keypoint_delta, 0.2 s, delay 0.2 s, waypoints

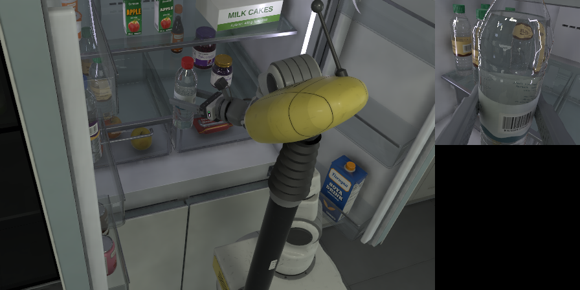R -18 837 1048, -80 24 55, 57 0 82, 55. Camera 1001, 7 70 72, 99 -10 0

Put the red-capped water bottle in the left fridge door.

R490442453490485437444486438
